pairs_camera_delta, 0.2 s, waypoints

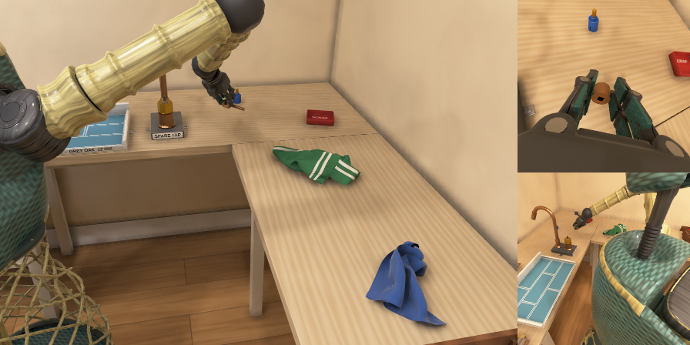R -122 -281 1654, 24 32 92, 93 21 -31, 30. Base. Camera 1604, 3 -86 -52

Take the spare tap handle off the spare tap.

position x=+6 y=+14 z=+8 rotation rx=+7.0 ry=+0.4 rz=-2.3 grip=-10 | base forward=+1 left=+0 turn_left=+0.1
